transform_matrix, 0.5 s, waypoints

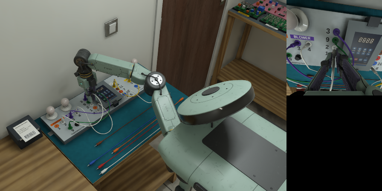R 804 20 947, -14 -2 -99, 11 -99 0, 11. Base. Camera -166 676 2112, 48 -52 -70, -70 -71 5
matrix: 0.984 0.112 -0.137 0.804 0.110 -0.994 -0.018 0.020 -0.138 0.003 -0.990 0.947; gripper: 0.011
base: 0.000 0.000 0.000

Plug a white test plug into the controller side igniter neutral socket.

matrix: 0.982 0.112 -0.153 0.804 0.110 -0.994 -0.021 0.019 -0.154 0.004 -0.988 0.938; gripper: 0.006
